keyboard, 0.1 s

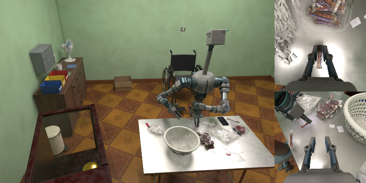R 448 1254 1567, 70 57 -42, -52 0 -85, 31. L 644 1344 1539, 9 91 -40, -98 1 -21, 15. Base. Camera 1343, 0 52 86, 100 0 0

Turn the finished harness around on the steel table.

L> f1 w1 q6 x3
